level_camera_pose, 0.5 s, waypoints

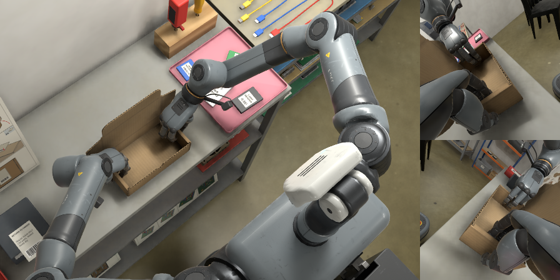R 74 1510 661, 0 100 0, -75 0 -66, 14, tips 16 33 123, 25 63 125, 6 63 124, -13 40 63. L -92 1510 523, 0 100 -1, -73 -1 -69, 14, tips 16 -34 123, 25 -64 124, 6 -65 124, -13 -42 57. Camera 1544, 10 92 39, 99 -11 0
R518877415500600500425500434014t500500500i500500500m500500500r500500500 L477877381500600499427499431014t500500500i500500500m500500500r500500500

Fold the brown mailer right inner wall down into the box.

R518878415500600500425500434030t500491501i501507500m500506500r500500504 L477877381500600499427499431030t500510501i501494501m500495500r500502511
